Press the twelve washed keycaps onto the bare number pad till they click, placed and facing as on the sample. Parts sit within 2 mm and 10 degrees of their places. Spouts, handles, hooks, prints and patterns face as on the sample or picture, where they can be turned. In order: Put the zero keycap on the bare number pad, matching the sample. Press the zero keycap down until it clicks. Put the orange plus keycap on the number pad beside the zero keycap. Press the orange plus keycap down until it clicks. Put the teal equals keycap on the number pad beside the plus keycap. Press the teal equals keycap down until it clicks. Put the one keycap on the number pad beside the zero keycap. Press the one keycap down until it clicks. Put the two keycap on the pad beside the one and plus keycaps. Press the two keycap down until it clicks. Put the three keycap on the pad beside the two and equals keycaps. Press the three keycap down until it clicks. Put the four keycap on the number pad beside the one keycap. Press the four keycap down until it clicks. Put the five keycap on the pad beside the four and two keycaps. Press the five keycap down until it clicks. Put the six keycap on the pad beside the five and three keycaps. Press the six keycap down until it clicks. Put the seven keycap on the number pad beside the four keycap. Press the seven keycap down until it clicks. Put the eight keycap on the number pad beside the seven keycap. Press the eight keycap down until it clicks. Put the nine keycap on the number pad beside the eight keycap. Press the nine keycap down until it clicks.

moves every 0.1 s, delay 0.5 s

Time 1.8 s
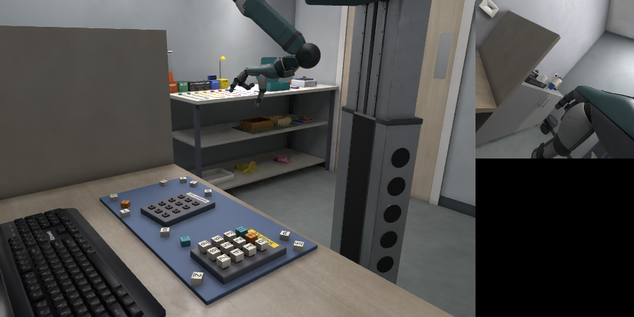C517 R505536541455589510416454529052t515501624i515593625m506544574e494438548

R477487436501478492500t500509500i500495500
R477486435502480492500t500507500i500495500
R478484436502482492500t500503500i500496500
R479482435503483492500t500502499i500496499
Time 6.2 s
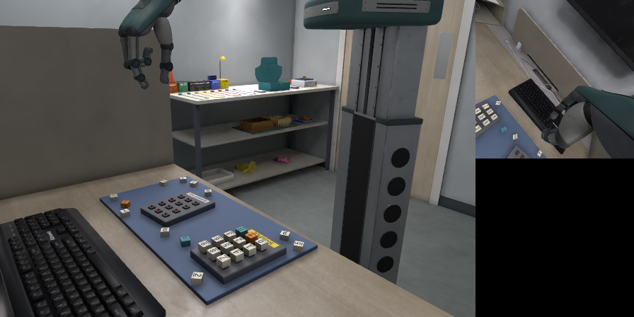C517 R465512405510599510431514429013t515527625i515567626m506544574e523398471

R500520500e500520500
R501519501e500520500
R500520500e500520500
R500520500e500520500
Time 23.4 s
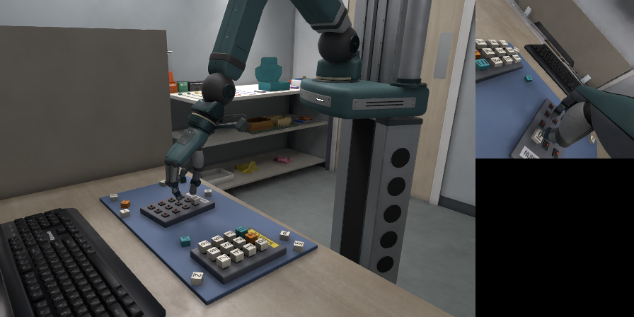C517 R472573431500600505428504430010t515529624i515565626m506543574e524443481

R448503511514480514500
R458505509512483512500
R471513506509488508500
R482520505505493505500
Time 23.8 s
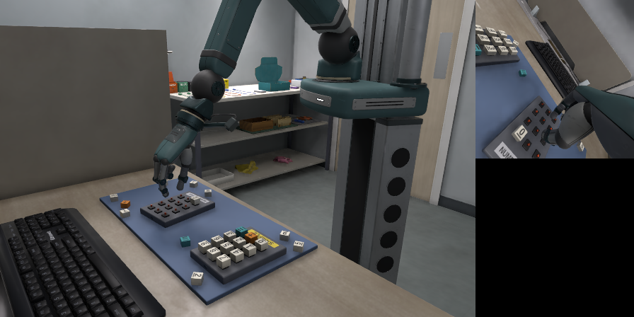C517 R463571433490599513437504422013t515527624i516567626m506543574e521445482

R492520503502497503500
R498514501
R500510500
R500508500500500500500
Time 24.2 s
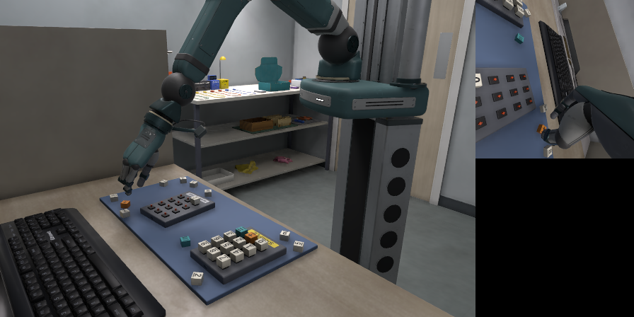C517 R441572437466591525461511409013t515527624i516567626m506543574e514452483

R500504500
hold
hold
R500500500
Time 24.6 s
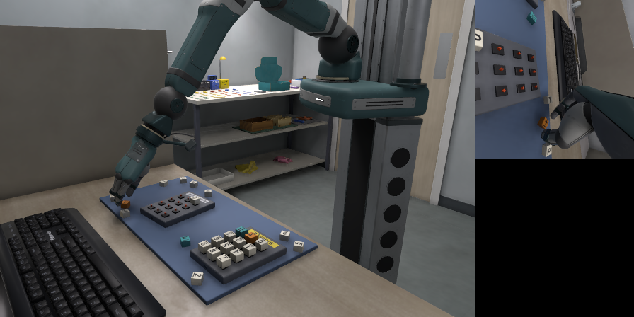C517 R436580438460588527466514407014t515527624i516567626m506543574e510460482

hold
hold
hold
R500500500501499500500t500505500i500494500
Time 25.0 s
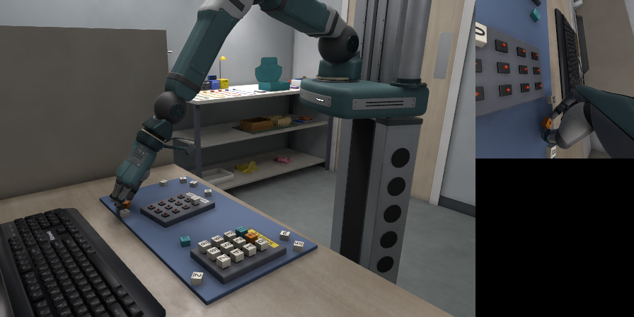C517 R436582438460588527466514407013t515527624i516567626m506543574e509461482

hold
R500500500500500500500t500505500i500494500
R500500500499502499500t500504500i500493500
R499500500497508494500t500499500i500497500
R497500500495516488500t500502499i500496498m500500499
R495500501491525484500m500500498
R495499502488532482500t501506499i501496499m500500497
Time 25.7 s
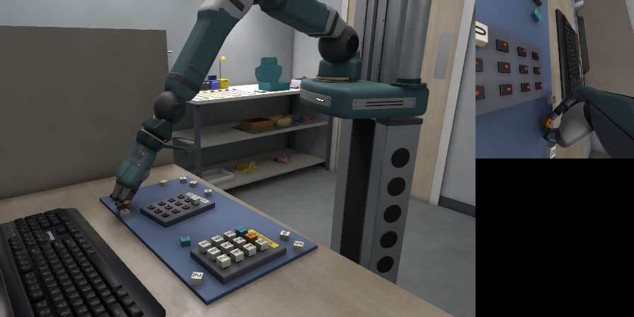C517 R436582438460587528467514407007t515531624i516562626m506543574e509461482

R495499502486536483500
R496499502485536486500
R497500503487531490500
R498501503490523493500
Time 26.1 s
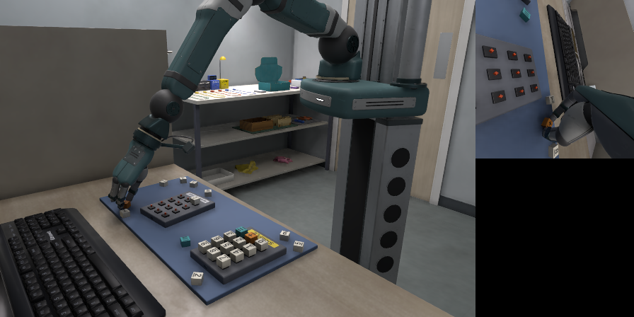C517 R436582438475593528454514412006t515530624i516559626m506543574e508463483

R499501502495512496500
R500501501498504499500
hold
hold
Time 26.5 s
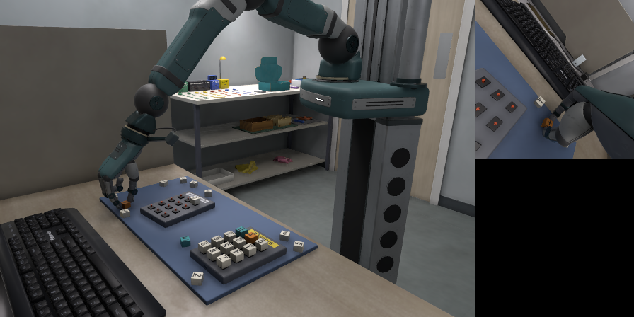C517 R435581438506599514422513439005t515531624i516560626m506543571e507464484

R500501500501499500500t500503499i500496499m500500499
R500500500t500501500i500499500
Rt500499500i500501500m500500501
Rt500497500i500503500m500500501
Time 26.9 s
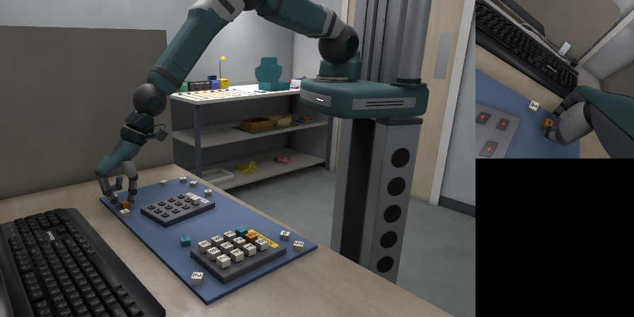C517 R435581439514599503412514455005t515531624i516560626m506543571e506464485

R501500498502495501500t500495500i499505500
R502500497504489503500t500493500i499509499m500500501
R502500497506487504500t500498500i499506499m500500502
R501500498505488504500
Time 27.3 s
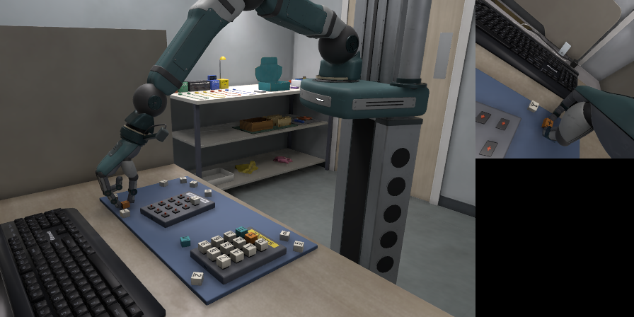C517 R435581439514599504412514455006t515531624i516560626m506543571e506464485

R500500499503492502500i499500500
Ri500499500m500500501
hold
R501499500500500500500
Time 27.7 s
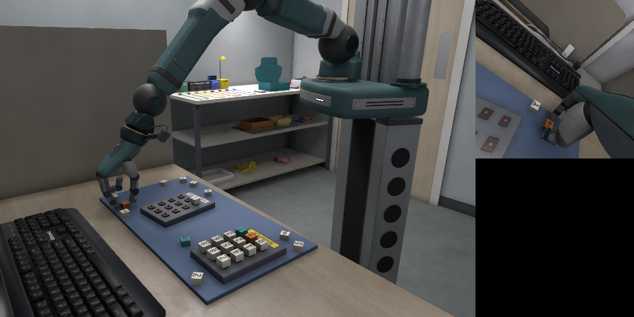C517 R435582438510599509416514447015t515525625i515567626m506543572e507464484

hold
R500500500
hold
hold
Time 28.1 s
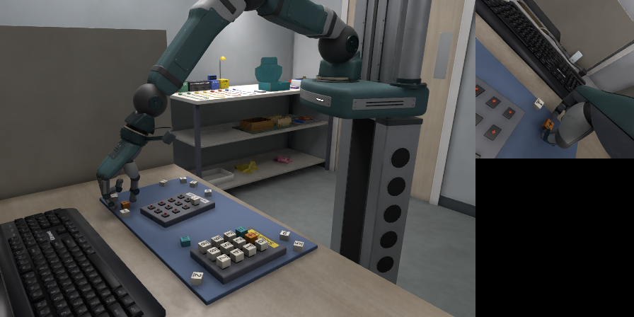C517 R435582438507599514421514440015t515526625i515568625m506543574e507464484

hold
Rt500506500i500495500
R500501500500499500500
Ri500495500
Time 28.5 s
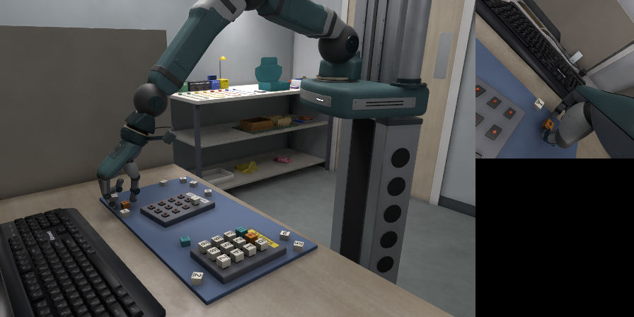C517 R435581438507599514422514440014t515526625i515568625m506543574e507464484

R500500500500500500500t500505500i500495500
R500499501t500505500i501495500
Rt500501500i500499500
R500497500t501504498i501495498m500500499
R500494500t501505498m500500497
R500491500t501507498i501493498
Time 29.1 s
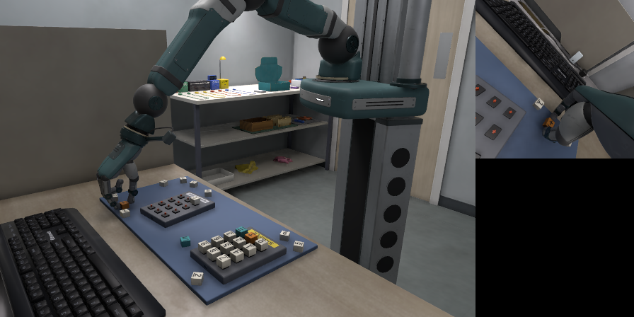C517 R435582438506599514422514439007t515531625i515563625m506543574e507464484

R501488500m500500497
R505482500m500500497
R512479500500499499500m500500497
R524484500501498498500
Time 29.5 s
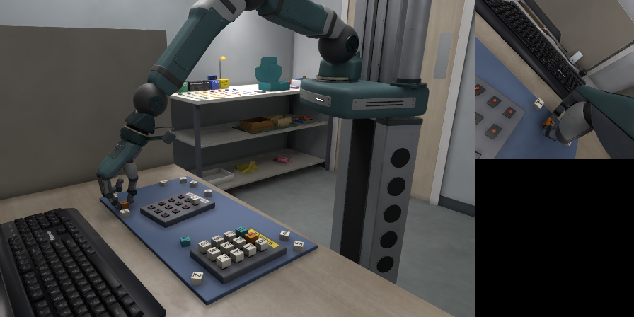C517 R435581438507599514422514439005t515533625i516561625m506544574e507463484

R536493500502497497500m500500497
R549498500502495497500
R556500500502494497500
R554501500502494497500
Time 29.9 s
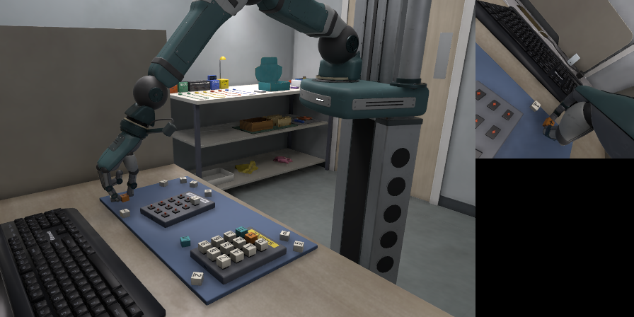C517 R437575438507599514422514439004t515533624i516561625m506544570e510457485

R544502500502494497500
R530504499502496498500
R518505499501498498500
R509504499
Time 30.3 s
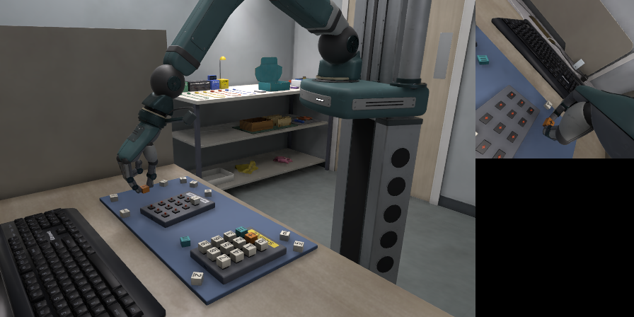C517 R454572438509598517426518435004t515533624i516561625m506544567e517447484

hold
hold
hold
hold
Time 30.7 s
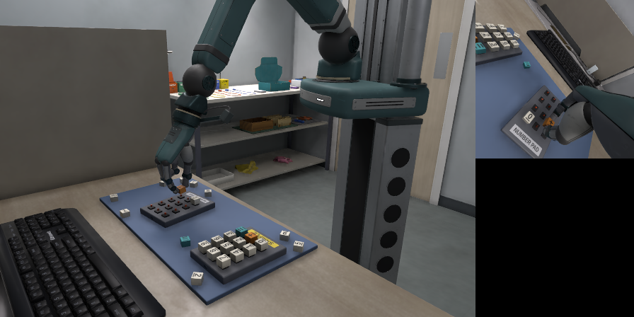C517 R470573438511597520431521431004t515533624i516561625m506544566e522443483

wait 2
R501502501499500501500
R502504502498500503500
R502506502
R501506501
R500506500
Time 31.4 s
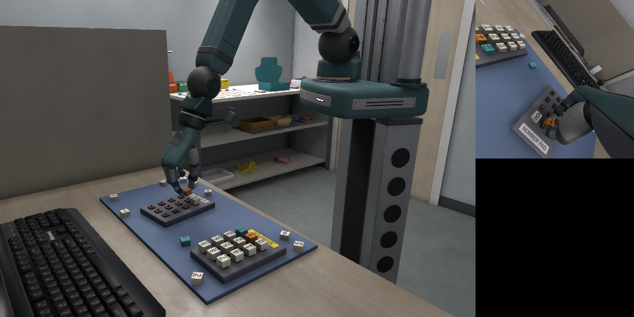C517 R471574438511597520432522431004t515533624i516561625m506544566e522444482

R500504500
hold
R500501500
R500501500
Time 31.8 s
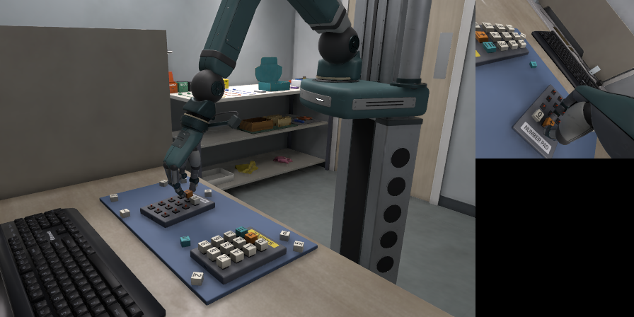C517 R472576439509598518431519430004t515533624i516561625m506544566e521444482

hold
Rt500505499i500495499
Rt500502500i500498500
Rt500499500i500501500
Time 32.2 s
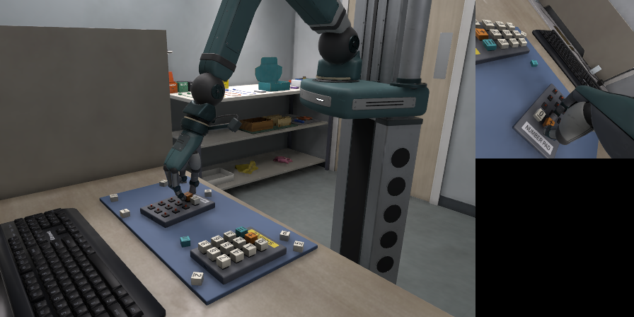C517 R472577439509598518431519430004t515533624i516561625m506544566e521445482

Rt500497500i500503500
Rt500497500i500504500
Ri500503500
Rt500498500i500501500m500500502
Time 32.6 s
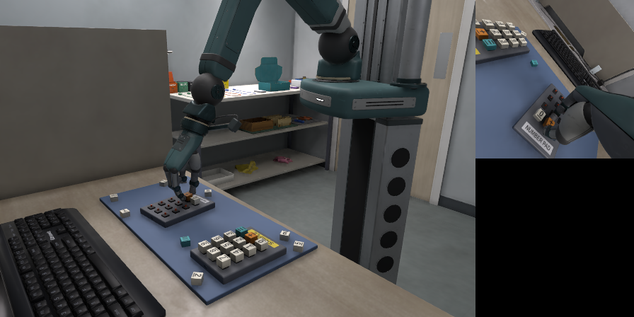C517 R472577439509598518431519430005t515533625i515561626m506544566e521445482

Rm500501503
Rm500501504
R500498500m500501504
R500495500m500500502
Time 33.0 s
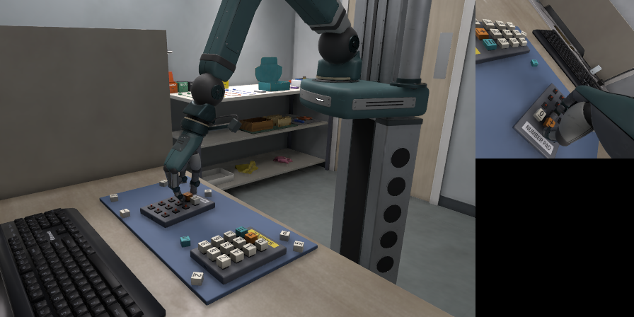C517 R472577439509598518431519430010t515530625i516565626m506544566e521445482

R500492500m500500502
R500491500m500500502
R500494500
hold
Rm500499501
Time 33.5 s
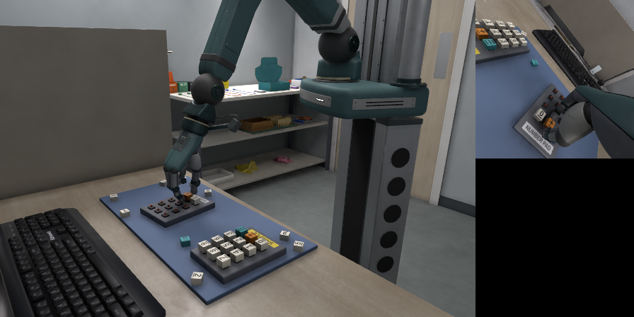C517 R472577439509598518431519430011t515529625i516565626m506545571e521445482

hold
R499499500500500501500m500499501
R497499498497500504500
R494499495495500507500
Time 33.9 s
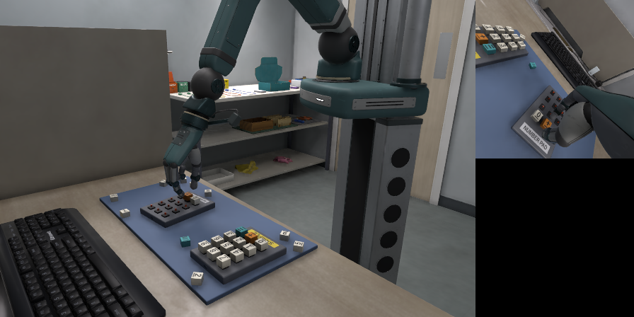C517 R472574439509598518431519430011t515529625i516565626m506544573e522443483

R492500493494500508500
R492502494494500508500
R495506496496500505500
R498509499
R500512500
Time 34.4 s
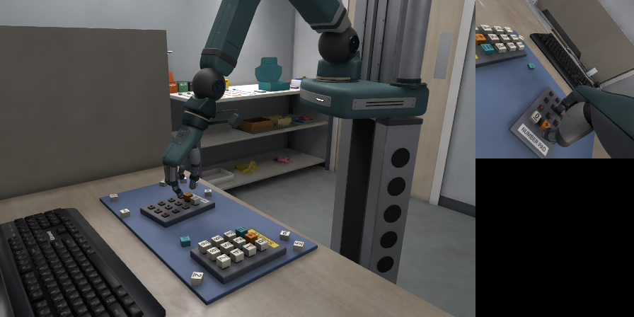C517 R470573438504599514430513429011t515529625i516565626m506543574e522443483

R500516501
R500518501500500500500t501502500
Rt501503500
R501513501t501504500
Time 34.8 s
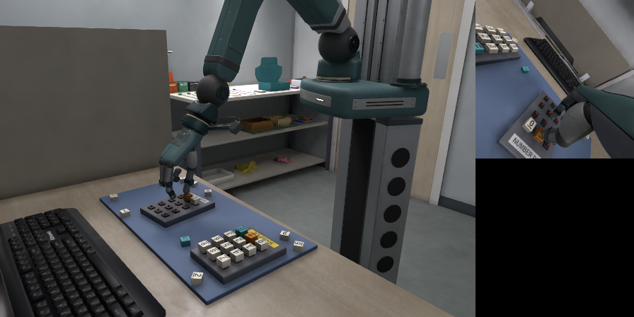C517 R468575435497600508430504429012t515527625i516565626m506543574e521445482

R501506501
R501500501t501504500
R500494500
R500494500
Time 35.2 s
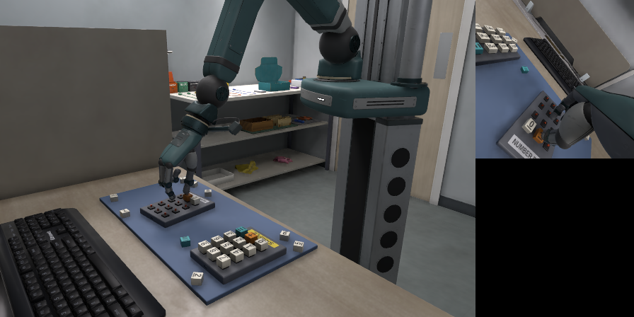C517 R468575435497600509430504429013t515526624i516565626m506543574e521445481

R500496500t500499500
hold
hold
hold
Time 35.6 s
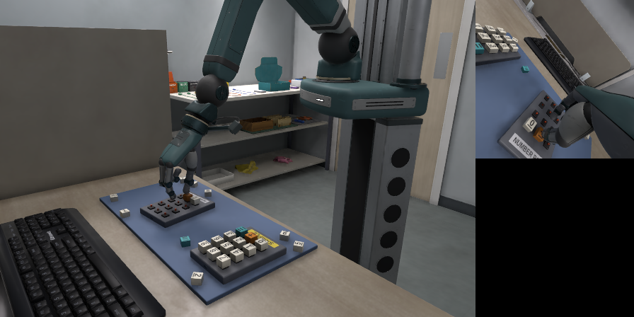C517 R468574436497600509430504429009t515530624i516565626m506543574e522444482

R502497495501497501500t500497500i500502500
R504495487502492502500
R507495473505485505500t500498500
R510497460507477508500
R514499446510469511500
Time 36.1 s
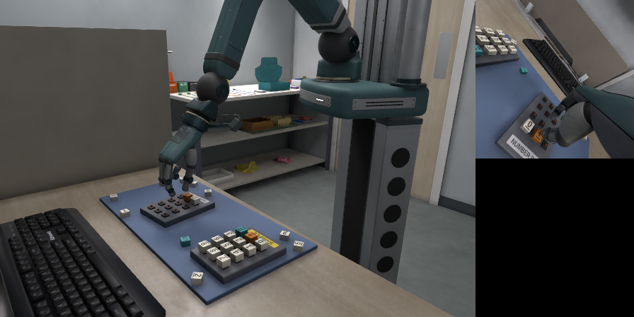C517 R468573435497600508430503429010t515529624i516565626m506543574e522443482

R517500438511465513500
R517503442509468512500
R514506452507474510500
R510513467505483507500
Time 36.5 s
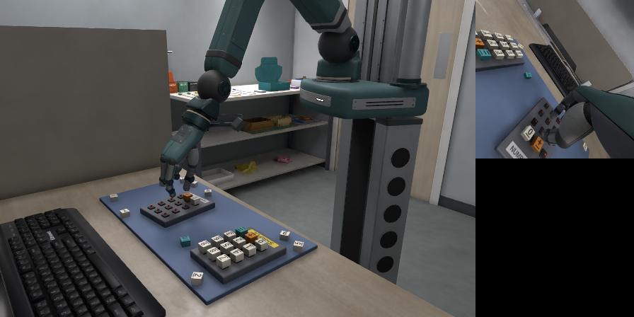C517 R470571428490599512442504419013t515527624i516566626m506543574e525444478

R507519481502490504500
R504519491500495502500
R502515497500498501500
R501511499
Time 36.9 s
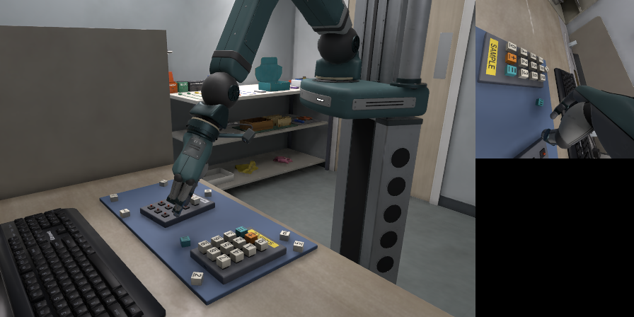C517 R475572404466593516483511402013t515527624i516567626m506543574e529452467

R501508500
hold
hold
hold
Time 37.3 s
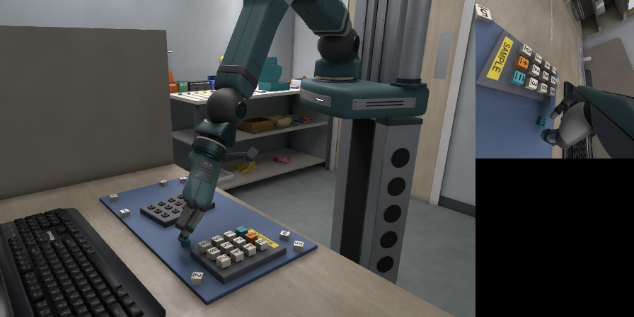C517 R476579397459590515496514401013t515527624i516567626m506543574e529458463

hold
hold
R499500500t500506500i500494500
hold
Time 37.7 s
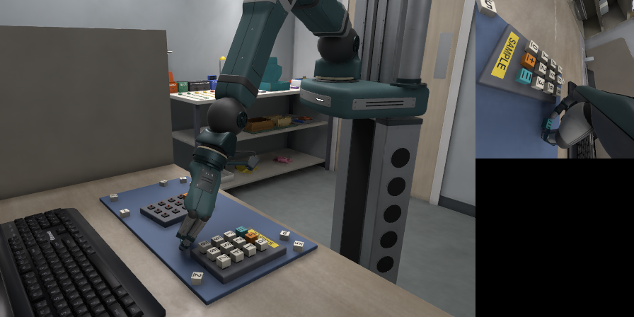C517 R477582397458590514496514401013t515527624i516567626m506543574e529460462

R499501500i500494500
Rt500505500i500493500
R503500503t500502499i500496499m500500499
R505500507500502499500m500500498
R507500512499509494500m500500497
R508499514498517488500
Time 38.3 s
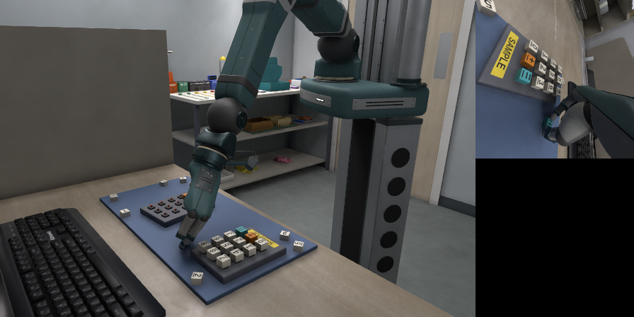C517 R476581397458590514496514401007t515531625i516562626m506543574e529460462

R508499515496526483500m500500498
R506499515494533480500
R504500514492536480500
R502500512491536482500
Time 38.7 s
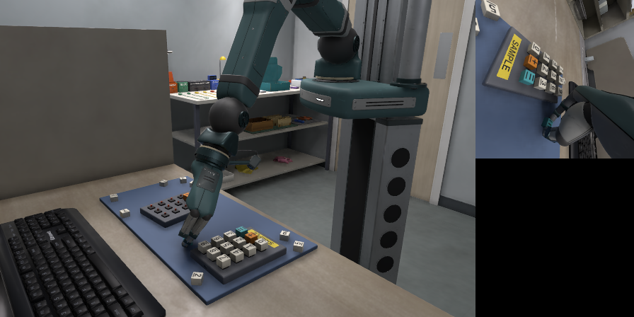C517 R478582400463591516492514401006t515531624i515561626m507543572e529458463

R501500508491530487500
R499500504493522491500
R499500501496512495500
hold
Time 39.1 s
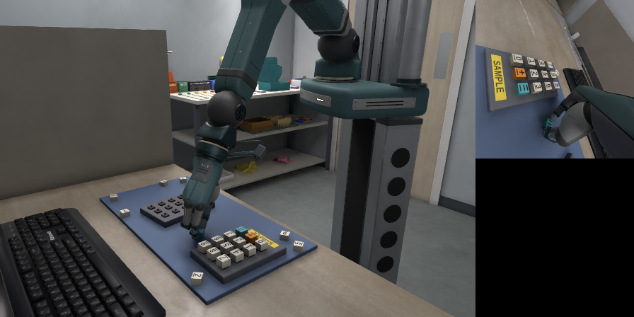C517 R482582406496599517453513413007t515531624i515560626m507544571e528455466

hold
Ri500499500
R500500501500499500500t500501500
Rt500499500i500501500
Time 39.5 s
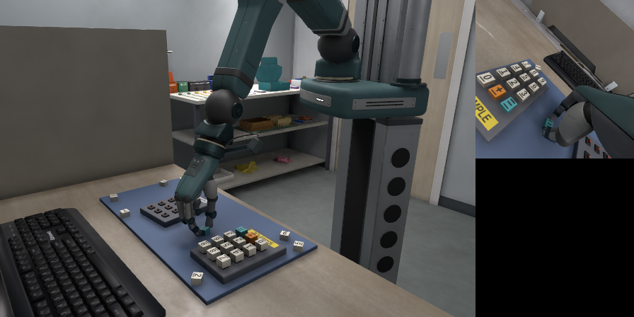C517 R483581407515599505429514431006t515531624i515560626m507544571e527454467

R500498500500500500500t500496500i500503500
R500493500t500494500i500505500
R500488500500501500500i499507500m500500502
R499487500500504498500t500499500i499505499
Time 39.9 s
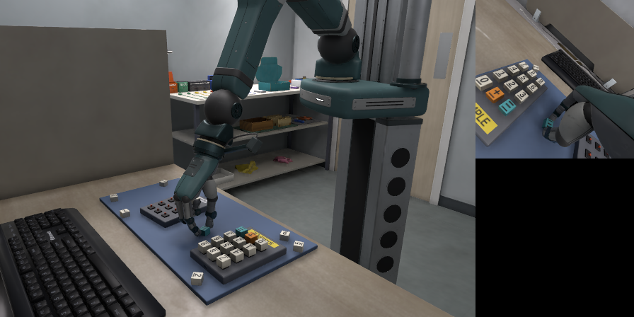C517 R483581407515599505429514431007t515531624i515561626m507544571e527454467

R499490500500508495500m500500502
R498493501500515490500m500500502
R498496502500524486500i500500501
R497497502500533482500
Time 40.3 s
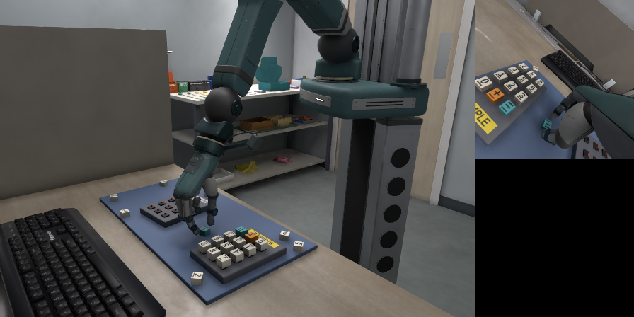C517 R483579408515599504428514432014t515525624i515565626m507544571e527452468

R497499502502540479500i500499500
R498499502503542480500
R499500503505543481500
R499499503506544483500
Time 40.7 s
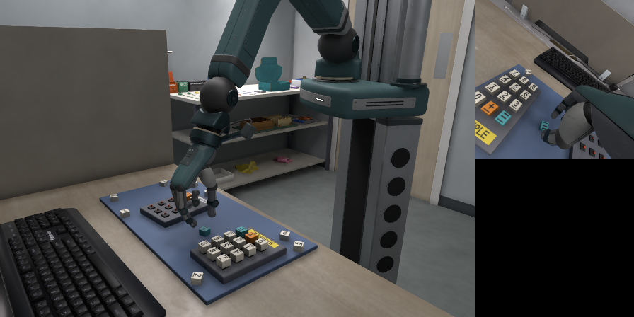C517 R483576408528596499418524449015t515526624i515568625m507543574e527451469

R500500503508544485500
R501500502510544487500
R502500502511543489500
R502500501513543491500
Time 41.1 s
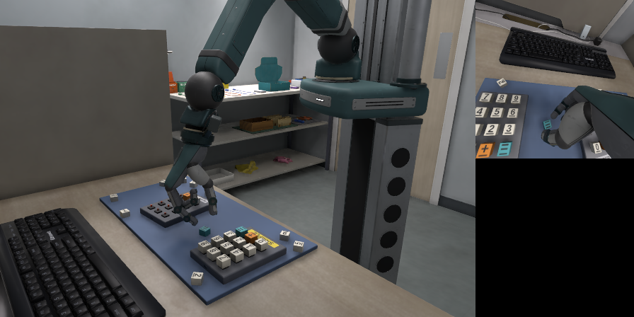C517 R483575408547586482412547495014t515526624i515567625m507543574e526453469

R502500500515542493500
R503501500517541495500
R503501499518541497500
R503501498520540499500
